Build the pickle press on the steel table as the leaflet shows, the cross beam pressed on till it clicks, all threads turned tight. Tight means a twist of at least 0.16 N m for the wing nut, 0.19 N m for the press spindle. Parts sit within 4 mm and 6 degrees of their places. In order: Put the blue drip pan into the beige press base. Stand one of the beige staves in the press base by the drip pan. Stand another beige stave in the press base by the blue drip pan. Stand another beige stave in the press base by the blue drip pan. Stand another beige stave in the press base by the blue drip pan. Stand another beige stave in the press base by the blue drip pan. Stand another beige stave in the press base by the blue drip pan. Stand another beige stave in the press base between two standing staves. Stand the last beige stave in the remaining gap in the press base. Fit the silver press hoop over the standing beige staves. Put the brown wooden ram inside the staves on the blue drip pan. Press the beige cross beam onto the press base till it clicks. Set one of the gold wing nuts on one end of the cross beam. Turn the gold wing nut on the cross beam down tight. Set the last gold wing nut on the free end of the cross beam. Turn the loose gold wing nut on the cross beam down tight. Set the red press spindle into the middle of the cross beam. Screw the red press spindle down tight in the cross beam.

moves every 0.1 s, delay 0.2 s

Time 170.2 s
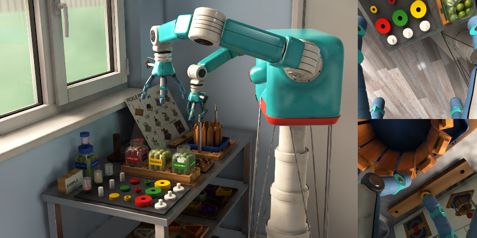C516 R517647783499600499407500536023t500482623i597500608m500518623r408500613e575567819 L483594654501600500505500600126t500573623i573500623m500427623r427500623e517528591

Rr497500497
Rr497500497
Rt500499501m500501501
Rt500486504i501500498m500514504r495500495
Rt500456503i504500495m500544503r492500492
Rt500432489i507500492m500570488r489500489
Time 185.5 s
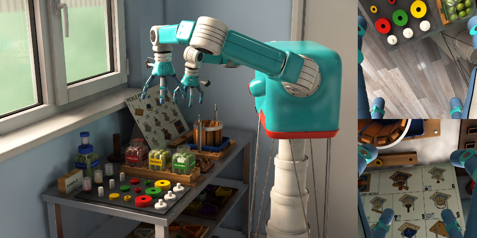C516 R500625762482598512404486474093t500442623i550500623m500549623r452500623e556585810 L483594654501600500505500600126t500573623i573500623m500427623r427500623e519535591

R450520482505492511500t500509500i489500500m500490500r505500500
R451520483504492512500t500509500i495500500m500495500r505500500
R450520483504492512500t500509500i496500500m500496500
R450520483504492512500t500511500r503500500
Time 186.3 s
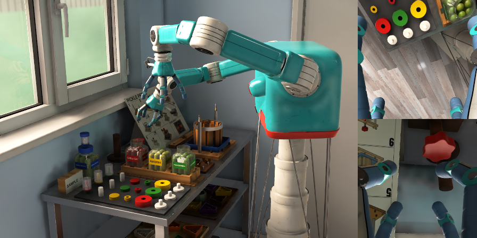C516 R454643747448584517422462450055t500462623i531500622m500531622r469500622e536597786 L483594654501600500505500600126t500573623i573500623m500427623r427500623e519535591

R463516488502494509500
R474512492501496507500
R484507495500497505500
R493503498
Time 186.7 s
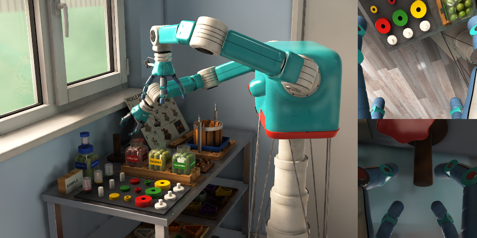C516 R436650741436576514433454442057t500464623i535500623m500535623r465500623e530601774 L483594654501600500505500600126t500573623i573500623m500427623r427500623e519535591

hold
R500499500
hold
hold
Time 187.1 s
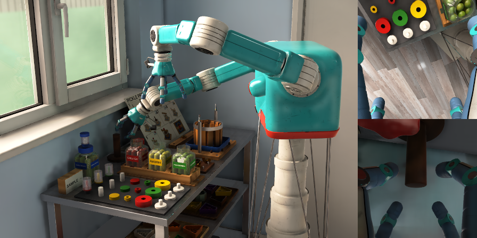C516 R434651740434574513435453441058t500464623i535500623m500535623r465500623e530601772 L483594654501600500505500600126t500573623i573500623m500427623r427500623e519535591

R498502501
R493507503
R489511504
R487513504
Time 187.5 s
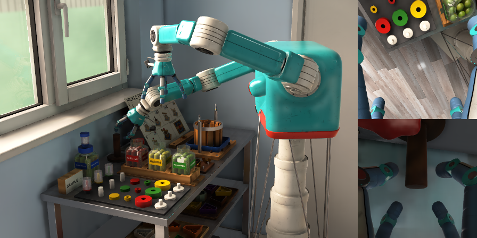C516 R432653741434574513435453441058t500464623i535500623m500535623r465500623e529602770 L483594654501600500505500600126t500573623i573500623m500427623r427500623e519535591

R489512502
R491509502
R495505502
hold
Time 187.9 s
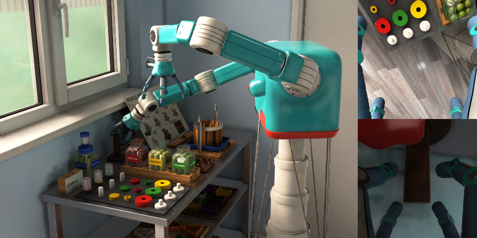C516 R427659742434574513435453441058t500464623i535500623m500535623r465500623e527603763 L483594654501600500505500600126t500573623i573500623m500427623r427500623e519535591

R500498500
Rt500505500i495500500m500495500r505500500
Rt500512500i488500500m500488500r512500500
Rt500512500i488500500m500488500r512500500
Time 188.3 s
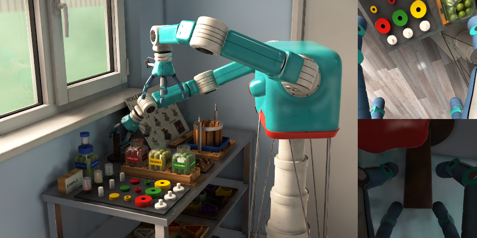C516 R426659742434574513435453441056t500465623i535500623m500534623r465500623e527602762 L483594654501600500505500600126t500573623i573500623m500427623r427500623e519535591

Rt500512500i488500500m500488500r512500500
Rt500503500i496500499m500496499r504500499
Rt500508496i486500494m500486494r514500494
R501499500t500516491i476500486m500474485r525500486
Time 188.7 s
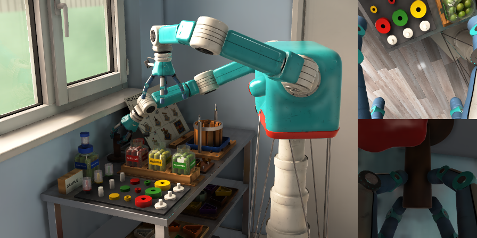C516 R426659742434574513435453441034t500477624i524500624m500525624r476500624e527602762 L483594654501600500505500600126t500573623i573500623m500427623r427500623e519535591

Rt500517491i475500486m500474485r526500485
Rt500512494i480500490m500479490r521500490
Rt500514493i477500488m500477488r523500488
Rt500516491i474500485m500474485r526500485
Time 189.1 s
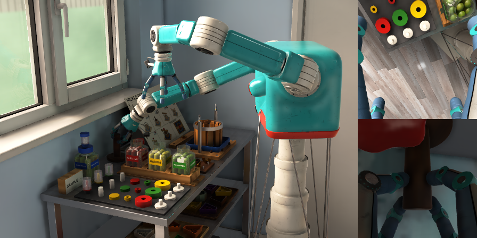C516 R426659742435575513434453441030t500479622i523500622m500523622r477500622e527602762 L483594654501600500505500600126t500573623i573500623m500427623r427500623e519535591

Rt500518490i471500483m500471483r528500483
hold
Rr528500484
hold
R502498500
R508492499
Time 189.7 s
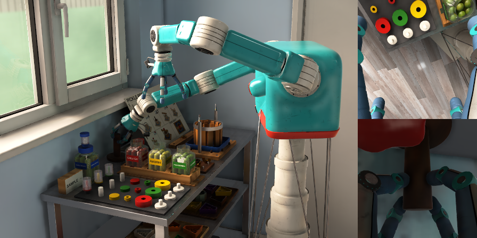C516 R426659742435575513434453441029t500479621i523500622m500522622r478500622e527602762 L483594654501600500505500600126t500573623i573500623m500427623r427500623e519535591

R513485498
R515480498t500514493i476500486m500474485r525500486
R515478496t500510496i483500491m500479489r521500490
R514477496t500509496i484501492m500480490r519501491
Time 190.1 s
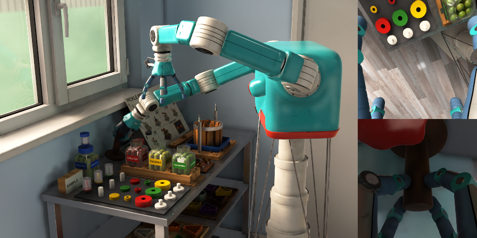C516 R430655742435575513434453441027t500481621i519500621m500522622r479500622e529602769 L483594654501600500505500600126t500573623i573500623m500427623r427500623e519535591

R513473497t500511495i481501490m500477488r522501489
R509462499500501500500t500514493i478501488m500474485r525501486
R510452499500504500500t500516492i476501486m500472483r528501484
R524453499499509498500i476501486e499481514
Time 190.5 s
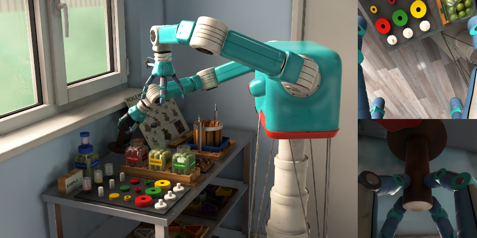C516 R436645740435575513434453441027t500481621i519500621m500521622r478500622e530599776 L483594654501600500505500600126t500573623i573500623m500427623r427500623e519535591

R540459500498515496500i476501485r527501483e502484516
R552470502498519495500i476501486r527501484
R558477503498522495500
R559481506497523495500
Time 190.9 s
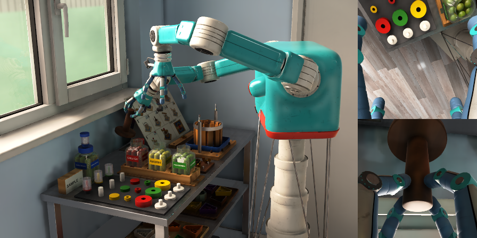C516 R449627741440577522424455454026t500481621i519500621m500521622r479500622e531592782 L483594654501600500505500600126t500573623i573500623m500427623r427500623e519535591

R558482509496523495500e505487514
R558482513496524495500e505470521
R558481516496524495500e506465521
R557482518496524495500e510464523
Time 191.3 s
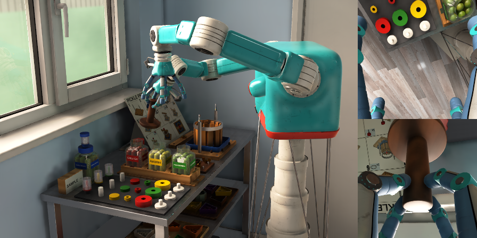C516 R474619744456583535410459484026t500481621i519500621m500521622r479500622e534587788 L483594654501600500505500600126t500573623i573500623m500427623r427500623e519535591

R556481521495524496500t500515492i476501486m499472484r527501484e515459524
R554481524494524496500i476501486m499472484r527501484e522456527
R554482526494523497500i476501486m499472484r527501484e529453528 Le500501500
R553482529494523497500i476501486m499472484r527501484e539451528
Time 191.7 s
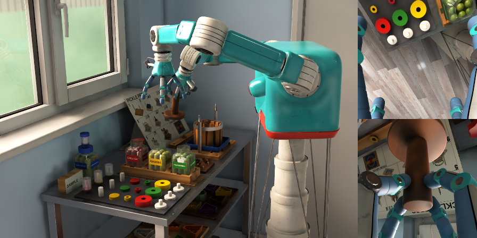C516 R499611753475587542408464518026t500481621i519500621m500521622r479500622e541569799 L483594654501600500505500600126t500573623i573500623m500427623r427500623e519535591

R550486530494523497500i476501486m499472484r527501484e546453526
R545503529494521498500i476501486m499473484r527501484e546472523
R537520524495517498500i476502486m499472483r527501484e538494520
R521533514497510499500i476502486m498472483r527502484e518509511
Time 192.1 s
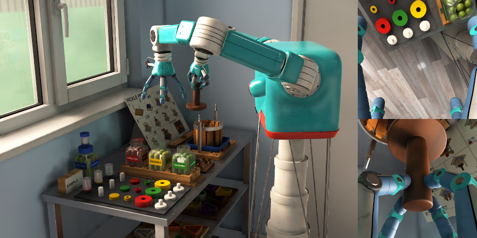C516 R521606766491591540419470550026t500481621i519500621m500521622r479500622e559552811 L483594654501600500505500600126t500573623i573500623m500427623r427500623e519535591

R507536505i476502486m498473483r527502483
R501526500i476502486m498473483r527502483
R500514500i476502486m498473484r527502484
R501506500i476502486m498473484r527502484
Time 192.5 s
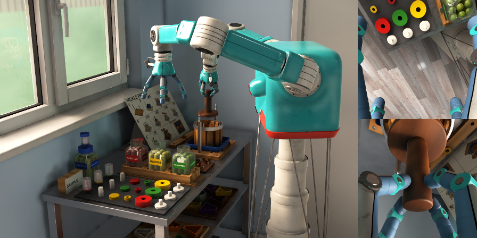C516 R529620771497593537425473561026t500481621i519500621m500521622r479500622e563556814 L483594654501600500505500600126t500573623i573500623m500427623r427500623e519535591

Ri476502486m498473484r527502484
Ri476502486m498473484r527502484
Ri476502486m498473484r527502484
Ri476502486m498473484r527502484
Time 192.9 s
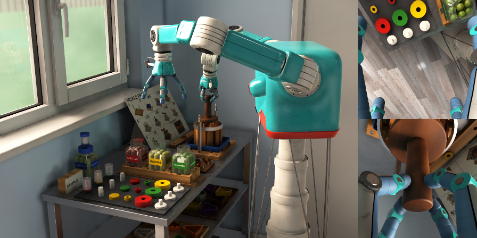C516 R529623771497593537425473561026t500481621i519500621m500521622r479500622e563558814 L483594654501600500505500600126t500573623i573500623m500427623r427500623e519535591

Ri476502486m498473484r527502484
R501502501499500500500i477502486m498473483r527502483
R501510502498500500500i477502486m498473483r527502483
R502514503498500501500i477502486m498473483r527502483
R502515501i477502487m498473484r527502484
R502517500i477502487m498473484r527502484
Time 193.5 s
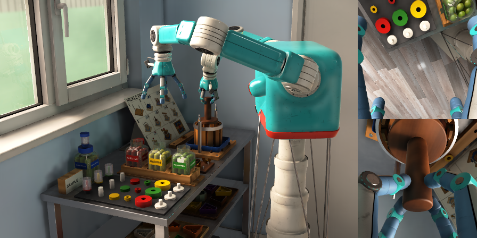C516 R529627771497594535426474562026t500481621i519500621m500521621r479500622e564559815 L483594654501600500505500600126t500573623i573500623m500427623r427500623e519535591

R501521499i477502486m497473483r527502483
R501527500i477502486m497473483r527502483
R501533500i477502486m497473483r527502483
R501533500i477502487m497473484r527502484
